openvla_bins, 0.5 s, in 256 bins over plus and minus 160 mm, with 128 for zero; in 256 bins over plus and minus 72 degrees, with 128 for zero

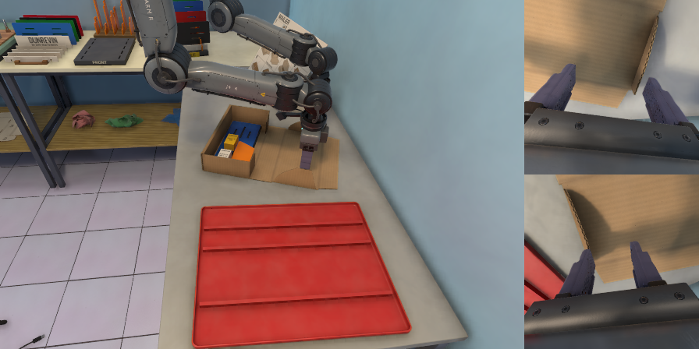R 131 -49 947, -3 69 72, 20 -71 68, 50. L 171 -181 1097, -6 79 62, 19 -60 78, 94. Base. Camera 657, 5 -75 -66

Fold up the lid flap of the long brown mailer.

159 121 131 130 63 69 236 107 131 116 131 129 128 255 128 128 128
